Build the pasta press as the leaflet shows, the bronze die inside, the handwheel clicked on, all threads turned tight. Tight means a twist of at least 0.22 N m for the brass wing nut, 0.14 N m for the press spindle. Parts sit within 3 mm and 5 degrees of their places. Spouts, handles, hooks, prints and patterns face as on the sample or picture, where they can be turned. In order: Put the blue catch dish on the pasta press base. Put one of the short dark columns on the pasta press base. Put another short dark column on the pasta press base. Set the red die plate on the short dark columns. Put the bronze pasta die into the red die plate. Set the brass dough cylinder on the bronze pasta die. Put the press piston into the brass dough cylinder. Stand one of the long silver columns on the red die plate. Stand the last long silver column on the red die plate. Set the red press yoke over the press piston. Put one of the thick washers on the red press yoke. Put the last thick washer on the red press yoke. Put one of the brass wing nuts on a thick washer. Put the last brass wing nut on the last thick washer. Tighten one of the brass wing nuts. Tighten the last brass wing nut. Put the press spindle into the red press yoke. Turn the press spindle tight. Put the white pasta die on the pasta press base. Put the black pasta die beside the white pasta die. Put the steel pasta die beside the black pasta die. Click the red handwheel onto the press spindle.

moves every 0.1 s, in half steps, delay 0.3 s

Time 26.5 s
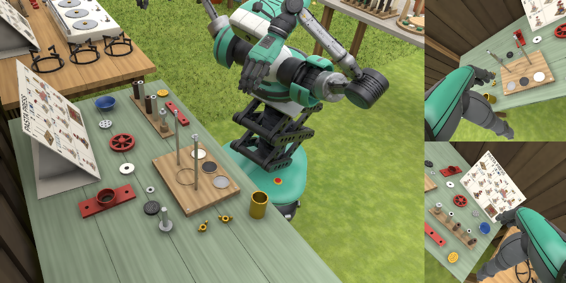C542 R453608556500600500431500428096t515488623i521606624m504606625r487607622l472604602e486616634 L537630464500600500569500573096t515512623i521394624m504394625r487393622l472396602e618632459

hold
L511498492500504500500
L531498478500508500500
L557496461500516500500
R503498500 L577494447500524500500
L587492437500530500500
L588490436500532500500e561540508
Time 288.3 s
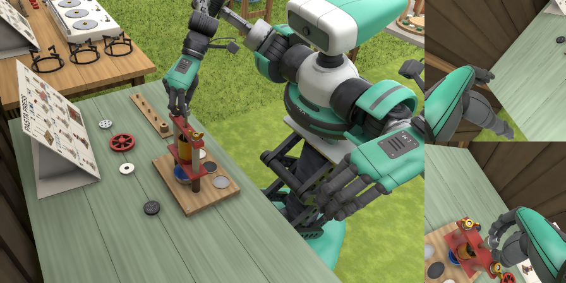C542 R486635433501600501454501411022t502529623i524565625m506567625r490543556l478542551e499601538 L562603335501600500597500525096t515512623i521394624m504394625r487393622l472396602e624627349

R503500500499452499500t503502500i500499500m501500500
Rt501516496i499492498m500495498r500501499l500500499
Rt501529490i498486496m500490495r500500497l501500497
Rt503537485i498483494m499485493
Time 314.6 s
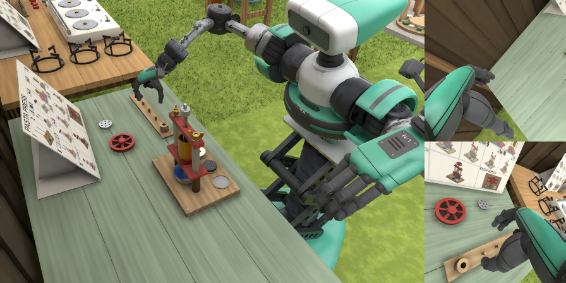C542 R447673498500600502403500525063t515508625i524586625m506586625r490540566l479539560e509627568 L562603335500600500597500525096t515512623i521394624m504394625r487393622l472396602e624626349

R398544513e469488460
R401550508
R408560501
R412566494497498503500
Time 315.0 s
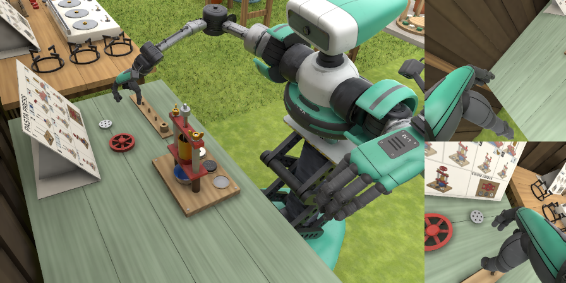C542 R426679503500600501403499525063t515508625i524586625m506586625r490540566l479539560e505626563 L562603335501600500597500525096t515512623i521394624m504394625r487393622l472396602e624626349

R429564485
R452556483
R475538483
R492520489
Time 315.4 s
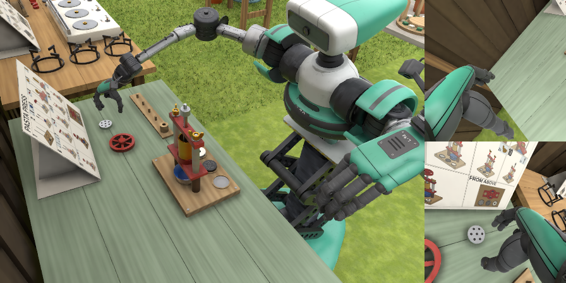C542 R407691504499600500403499524063t515508625i524586625m506586625r490540566l479539560e498626553 L562603335501600500597500525096t515512623i521394624m504394625r487393622l472396602e624627349

hold
hold
hold
hold
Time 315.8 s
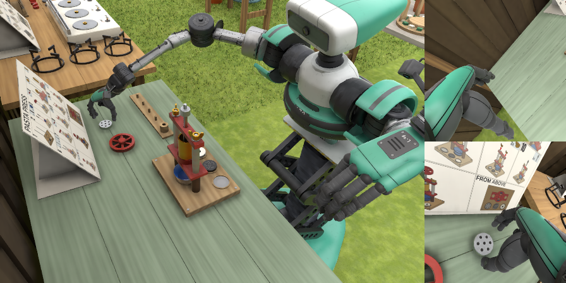C542 R402698502499600500403499524063t515508625i524586625m506586625r490540566l479539560e494629545 L562603335501600500597500525096t515512623i521394624m504394625r487393622l472396602e624627349

hold
R497516497501496501500t500501500i500499500m500499500
R496532496500494503500t500505500i500497500m500497500r500500499l500500499
R497540497t500501500i500498500m500498500r500500501l501500500e494508489
R497532500t500504500i500495500m500495500r500500501
R500518500t500504500i500495500m500495500
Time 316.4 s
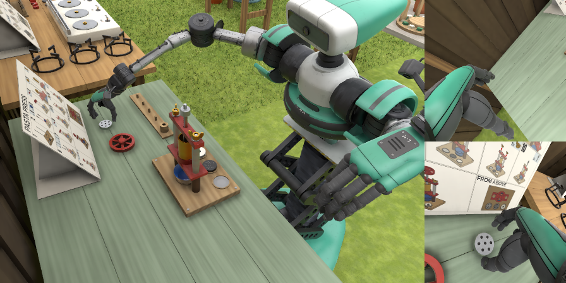C542 R402699502498600500403498523063t515508625i524586625m506586625r490540566l479539560e494629545 L562603335501600500597500525096t515512623i521394624m504394625r487393622l472396602e624627349

Ri500495500m500495500
Rt500504500i500495500m500495500r500500499
Rt500504500i500495500m500495500
Rt500504500i500495500m500495500
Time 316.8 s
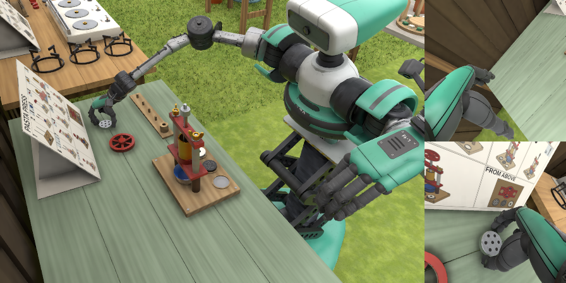C542 R401706501497600500402497522054t515512625i524581625m506581625r490540567l479539560e493630543 L562603335501600500597500525096t515512623i521394624m504394625r487393622l472396602e624626349

Rt500505500i500495500m500495500
Rt500501500i500499500m500499500
Rt500506499i500498499m500498499l500500499
Rt501512498i499496499m500495498r500500497l500500498
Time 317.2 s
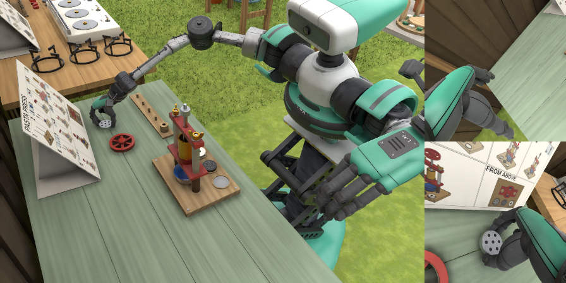C542 R402705501497600500402497522045t515514625i524574626m506575626r490540566l479539560e493630543 L562603335501600500597500525096t515512623i521394624m504394625r487393622l472396602e624626349

Rt501516498i499493499m500493498l500500497
Rt501515498r500500497
Rt501516498i499492499m500492498r500500497l501500497
Rr500500497
R500488500r500500497l501501498
R503468500r500500497l500500498
R521446502
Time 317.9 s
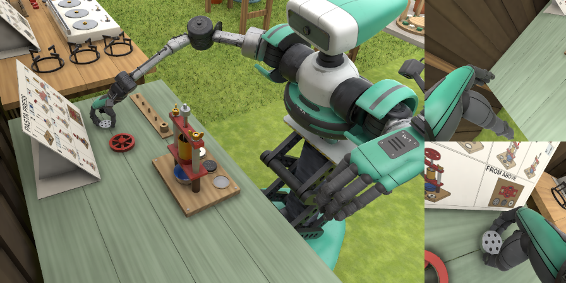C542 R402706501497600500402497522043t515516624i524573625m506574625r490540562l479539556e493630544 L562603335501600500597500525096t515512623i521394624m504394625r487393622l472396602e624626349

R551432503r500501497l500500498
R578430502500498500500
R593436498500496500500
R600446491500492497500r499501499l500501499
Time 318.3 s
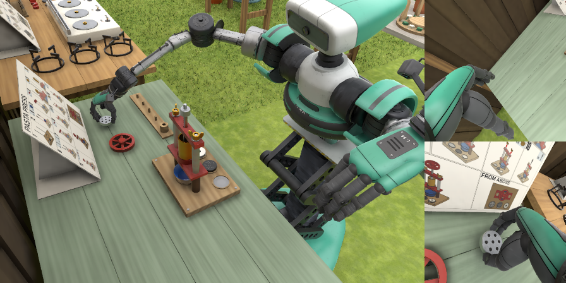C542 R404699501497600500402497522043t515516625i524574625m506574625r490540559l479539553e494629546 L561603335501600500597499525096t515512623i521394624m504394625r487393622l472396602e624626349

R605454484500488497500
R605462475501484499500
R606468468500482500500r500502499l500501499
R606474463500482500500
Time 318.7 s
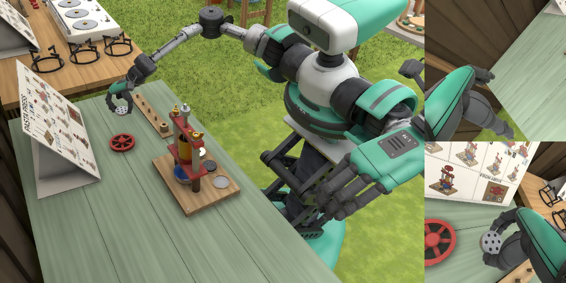C542 R423687500497600500402497518043t515516625i524573625m506574625r490541557l479540552e502627560 L562603335501600500597500525096t515512623i521394624m504394625r487393622l472396602e624626349

R605478458499484499500
R604482454500486497500
R601486449500488497500
R602490444501490499500e486484486
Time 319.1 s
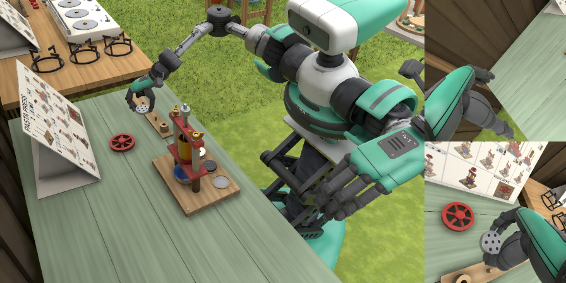C542 R444681494496600500400496506043t515516625i524573625m506574625r490543556l478541551e509629568 L562603335501600500597500525096t515512623i521394624m504394625r487393622l472396602e624626349

R601494440e476474473 Le506498500
R597494439e464468460
R595500437e458468443
R591500433e453462429
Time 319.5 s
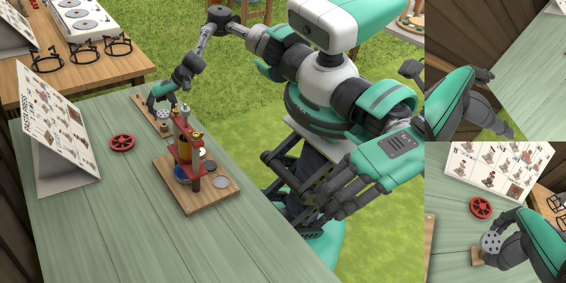C542 R464678483496600499400496499043t515516625i524573625m506574625r490543556l478541551e510629569 L562603335501600500597500525096t515512623i521394624m504394625r487393622l472396602e625626349

R591502430e450458409
R588504427e451456394
R584506423e456462381
R580510419e463472368
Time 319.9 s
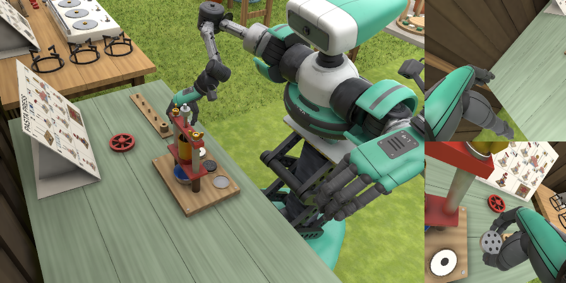C542 R483678470496600500400496499043t515516625i524573625m506574625r490543556l478541551e502622558 L561603335501600500597500525096t515512623i521394624m504394625r487393622l472396602e625626349

R574514416e473482364
R569520413499500499500e486492363
R562528411e495504367
R550538411e505514374
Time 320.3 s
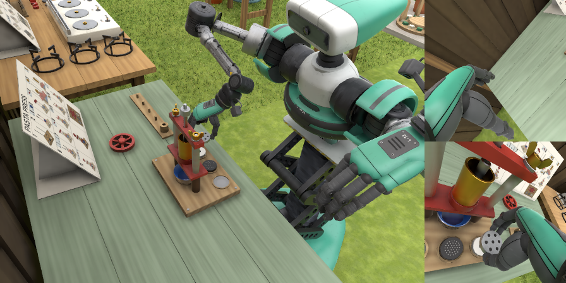C542 R500680455497600500400497499043t515516625i524573625m506574625r490543556l478541551e492614534 L562603335501600500597500525096t515512623i521394624m504394625r487393622l472396602e625626349

R539552414e512528384
R525556428e512530412
R510552448
R500538472t500515497
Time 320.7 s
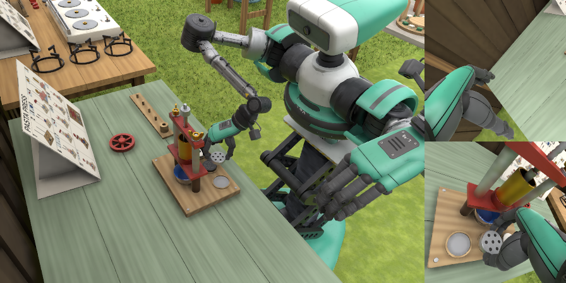C542 R511687437497600500400497499043t515516625i524573625m506574625r490543556l478541551e491614507 L562603335501600500597500525096t515512623i521394624m504394625r487393622l472396602e625626349

hold
hold
hold
hold
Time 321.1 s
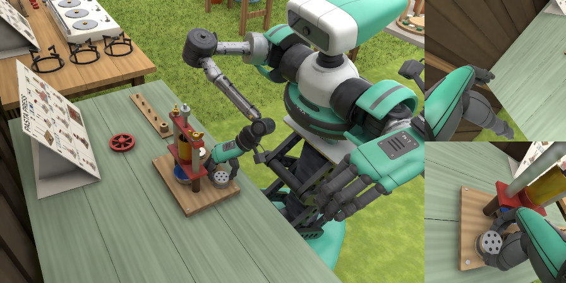C542 R513696427497600500400497499043t515516624i524573625m506574625r490543556l478541551e493620493 L562603335501600500597500525096t515512623i521394624m504394625r487393622l472396602e625626349

R501502501
R503506503497502500500
R503508503
R501506501
R500504500
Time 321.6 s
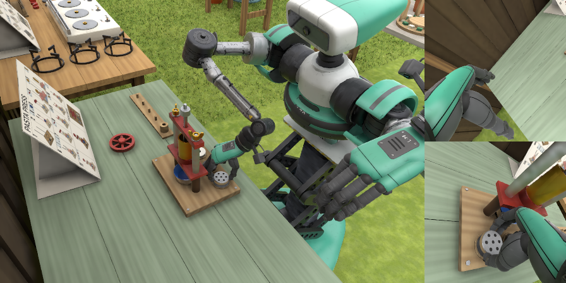C542 R513697427497600499400497499043t515516624i524573625m506574625r490543556l478541551e493621493 L562603335501600500597500525096t515512623i521394624m504394625r487393622l472396602e625626349

R500506500
hold
R500504500t501512499i500494499m500494499
R500502500500502500500t500504500i500498500m500498500
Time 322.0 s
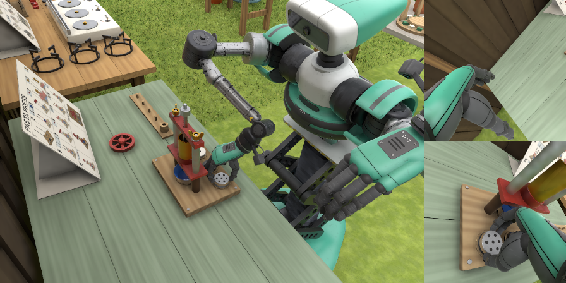C542 R513698428497600498400497500043t515516624i524573625m506574625r490543556l478541551e493622493 L562603335501600500597500525096t515512623i521394624m504394625r487393622l472396602e625626349

R500500500500504500500t500499500i500501500m500501500
Rt500499500
Rt500499500i500502500m500502500
Rt500498500i500503500m500503500
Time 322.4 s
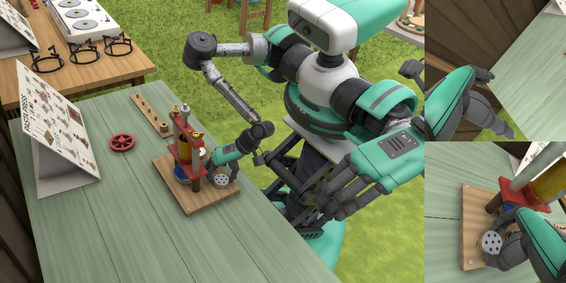C542 R513699428497600498400497500043t515515624i524573625m506574625r490543556l478541551e493622492 L562603335501600500597500525096t515512623i521394624m504394625r487393622l472396602e625626349

Rt500495500i500507500m500506500r500499501l500499501
Rt500496500m500506500r500499502l501498503
Rt500499500r500498506l501498505
Rr500499504
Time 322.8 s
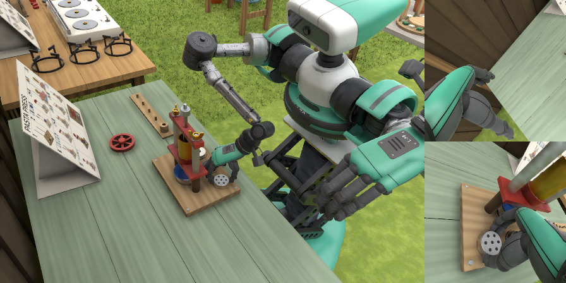C542 R513699428497600498400497501048t514513624i524576626m506577625r490543556l478541551e493623492 L562603335501600500597500525096t515512623i521394624m504394625r487393622l472396602e625626349

R501488504r500497504
R504468507r500498503l500501503
R505448526t501495500i500506500m500505500r500499503l500500503
R511438557t501490500i500511500m500511500l500500503e493464549
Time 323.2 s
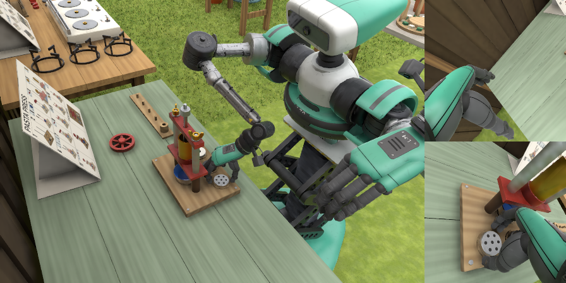C542 R513699428497600498400497501056t514511624i524582626m506582625r490541561l479539555e493623492 L562603335501600500597500525096t515512623i521394624m504394625r487393622l472396602e625626349

R506438581t500485500i500516500m500515500r500501502e489460575
R491438590t500483499i500516499m500517500e491466596
R468442587t500486499i500513499m500514500e495474615
R446444579501502499500e500484629
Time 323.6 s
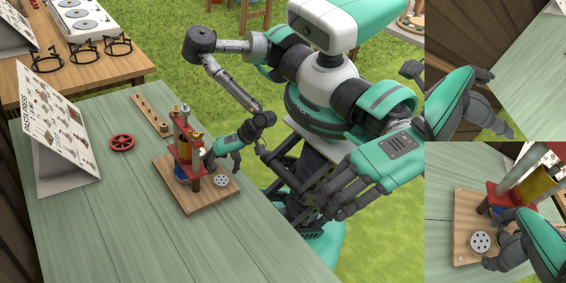C542 R514691433497600498400497501065t515507625i524587626m507587626r490539564l479539558e492618498 L562603335501600500597500525096t515512623i521394624m504394625r487393622l472396602e625626349

R426448564r500500501e510492630
R412454553e517504620
R403462544t500499500e522510608
R396466537
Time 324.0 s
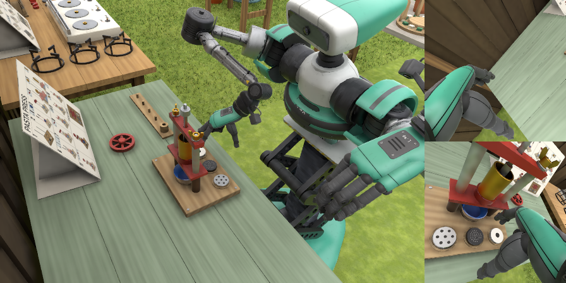C542 R509679450497600498400497502096t515489623i524605624m507605626r490540565l478539559e491612520 L562603335501600500597500525096t515512623i521394624m504394625r487393622l472396602e625626349

R395472533
R394480532
R392488527
R389496525
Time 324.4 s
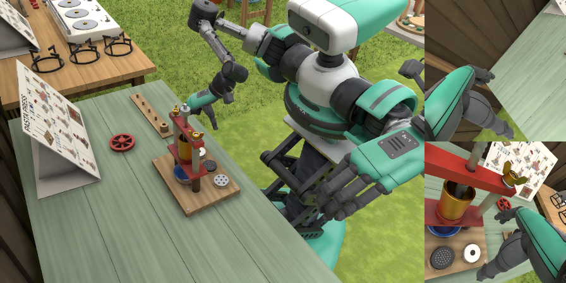C542 R490670459498600498400498502096t515487623i524605624m507606626r490540566l478539559e495614542 L562603335500600500597500525096t515512623i521394624m504394625r487393622l472396602e625626349

R389504525500498500500e510512521
R391514523e504508510
R392524522500498500500
R394536520501498499500
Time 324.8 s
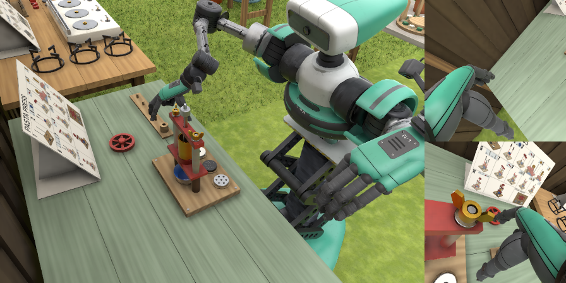C542 R468668465498600498400498502096t515488623i524605624m507606626r490540566l479539559e498618551 L562603335500600500597500525096t515512623i521394624m504394625r487393622l472396602e625626349

R399548520501496499500
R406560519
R416570518500498500500
R428578515e486518477
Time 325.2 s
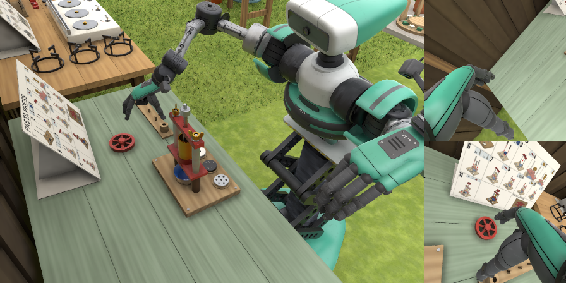C542 R447672470500600499400500500096t515488623i524605624m507606626r490540566l479539559e498621552 L562603335500600500597500525096t515512623i521394624m504394625r487393622l472396602e625626349

R445576512e489514480
R462566510
R480546505
R493522501
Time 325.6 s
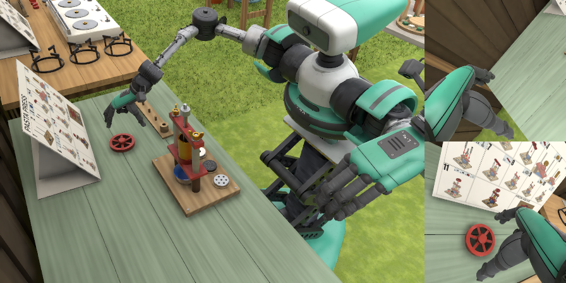C542 R429685474501600499400501499096t515488623i524605624m507606626r490540566l479539559e496625549 L562603335501600500597500525096t515512623i521394624m504394625r487393622l472396602e625626349

hold
hold
hold
R501522496t500501500m500499499
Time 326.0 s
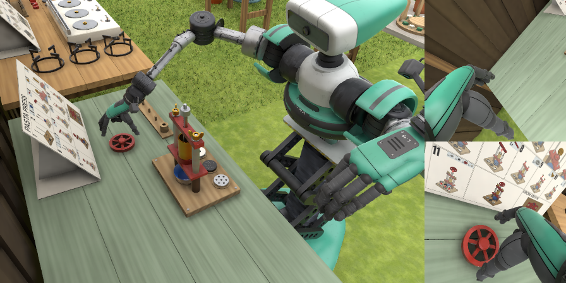C542 R423695476501600499400501499096t515488623i524605624m507606626r490540566l479539559e494627546 L562603335501600500597500525096t515512623i521394624m504394625r487393622l472396602e625626349

R501542496501502501500
R501548496m500499500
R500536497t500507501i500494501m500497500
R500522500t500510501i500492501m500494500
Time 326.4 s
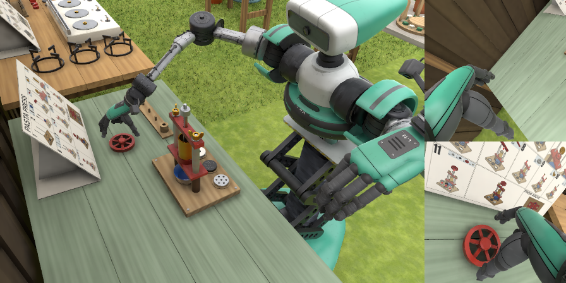C542 R424698476500600499400500499096t515488623i524605624m507606625r490540566l479539559e494627546 L562603335500600500597500525096t515512623i521394624m504394625r487393622l472396602e625626349

R501512501t500509501i500493501
Rt500507500i500495500m500494500
Rt500500501i499500500m500494500
Rt500508501i499496501m500496501
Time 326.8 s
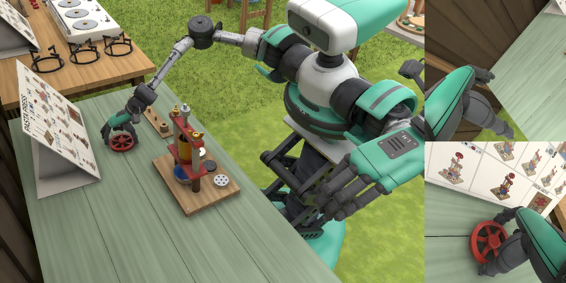C542 R424704475500600500400500500089t515496624i524599625m506601625r490540566l479539559e493630544 L562603335501600500597500525096t515512623i521394624m504394625r487393622l472396602e625626349

Rt501522501i499490502m500491501r500501498l500500498
Rt501535499i499484502m500486500r500500497l501500497
Rt501536498i499482502m500483500
Rr500500497l501501498
Rr500500497l501501498
Rt502534498r500500497l500500498
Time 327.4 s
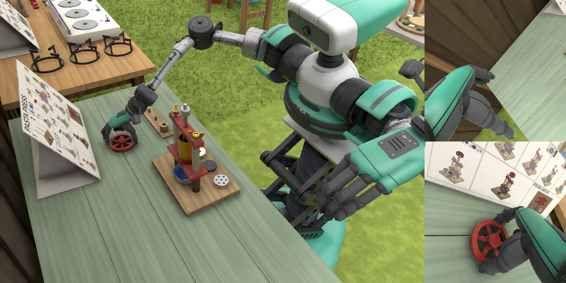C542 R424705475500600500400500500085t515499624i524598625m506599625r490540564l479539558e493630544 L562603335501600500597500525096t515512623i521394624m504394625r487393622l472396602e625626349

Rm500482499r500500497l500500498
hold
Rr500501497l500501498
hold
R500488500
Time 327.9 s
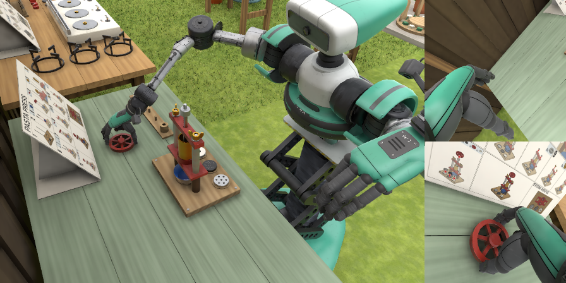C542 R424705475500600500400500500084t515500625i524598625m506599625r490540560l479540554e493630544 L562603335501600500597500525096t515512623i521394624m504394625r487393622l472396602e625626349

R501468499500496500500r499501498l500501499
R506438494500486500500e508478517
R517414489500474500500e513472524
R527402482500464500500r500502499l500500499e518472533
R533402479500462500500e517476528
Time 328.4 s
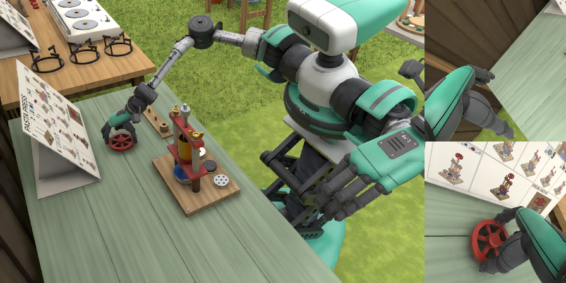C542 R424703475500600500400500499084t515500625i524598626m506599625r490541557l479541552e494630545 L561603335501600500597500525096t515512623i521394624m504394625r487393622l472396602e625626349

R536404476500460500500
R537404475500460500500
R538404476500460500500
R540406475500460497500
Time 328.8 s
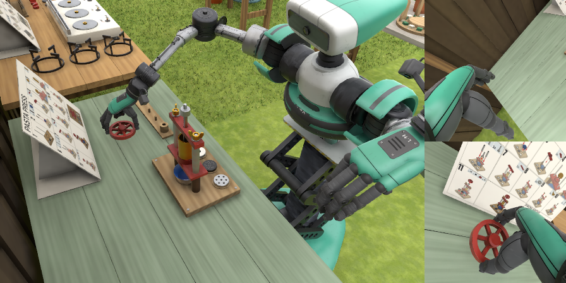C542 R428685472500600500403500477084t515500625i524598626m506599625r490543556l478542551e497624550 L562603335501600500597500525096t515512623i521394624m504394625r487393622l472396602e625626349

R541408473500460497500
R543408469500460500500e504474496
R546410469500460500500
R548412469500462500500
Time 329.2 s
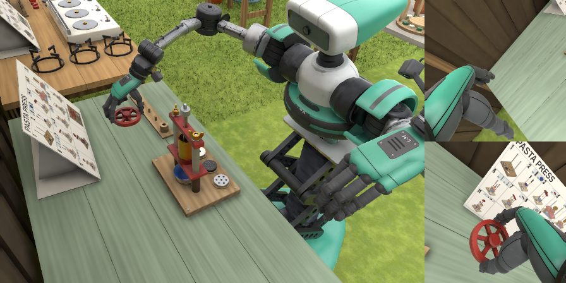C542 R436666467500600500413500451084t515500625i524598626m506599625r490543556l478542551e499621554 L562603335501600500597500525096t515512623i521394624m504394625r487393622l472396602e625626349

R550414468499462499500
R553416465500460500500
R555420462500460500500
R560424461500460500500e496466470
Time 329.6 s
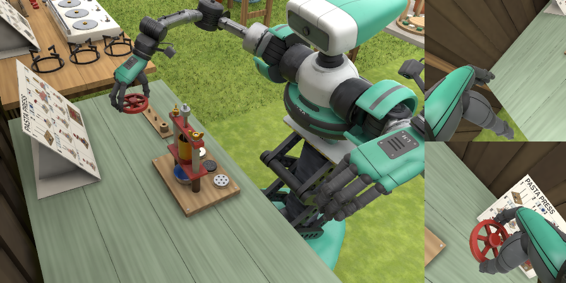C542 R445648461499600500430500429084t515500625i524598626m506599625r490543556l478542551e499616553 L562603335501600500597500525096t515512623i521394624m504394625r487393622l472396602e625626349

R563430458500460497500
R567434457500462500500
R573444451500462500500
R577456450500460500500
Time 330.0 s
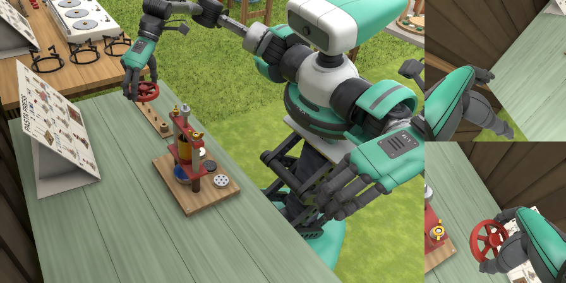C542 R456632453499600500452499412084t515500625i524598626m506599625r490543556l478542551e499611548 L562603335501600500597500525096t515512623i521394624m504394625r487393622l472396602e625626349

R582474447500460497500
R584494446499462499500e493488465
R571512453500466500500e495492472
R551526466500472500500
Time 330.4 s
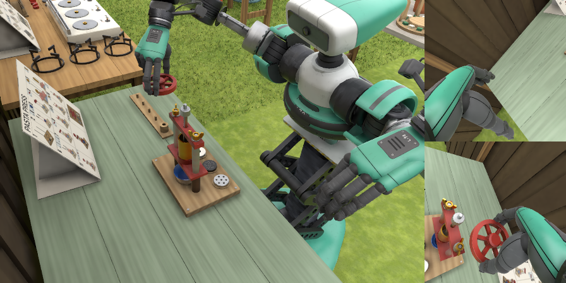C542 R470620444499600500478500402084t515500625i524598626m506599625r490543556l478542551e497606540 L562603335501600500597500525096t515512623i521394624m504394625r487393622l472396602e624626349

R530528482499480499500
R513518493t503534498
hold
hold
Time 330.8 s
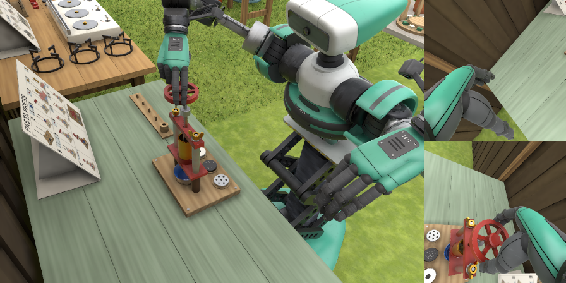C542 R485622434499600500502500400084t515500625i524598626m506599625r490543556l478542551e496605534 L562603335501600500597500525096t515512623i521394624m504394625r487393622l472396602e625626349

hold
R499500501501504499500t502541496i498477501m500479499
R497504503t504561486i497466500m499468496r500500501l500500501
R497506503503504500500t505564482i497464499m499466495
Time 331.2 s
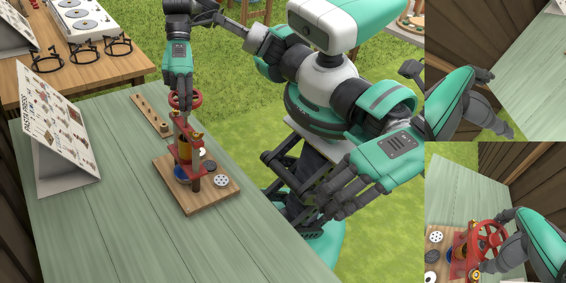C542 R486624433500600499506499400084t516499625i524598626m506599625r490543556l478542551e495606534 L562603335501600500597500525096t515512623i521394624m504394625r487393622l472396602e625626349

R499504501t505565482
R500504500i498464499r500500499l501500500
R500506500
R501508501
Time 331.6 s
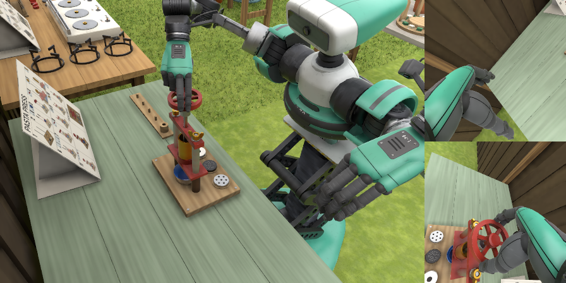C542 R486625434500600500504500400083t516500625i523598626m505598625r490543556l478542551e495606534 L562603335501600500597500525096t515512623i521394624m504394625r487393622l472396602e625626349

R501506501
R501504501
R500502500
hold
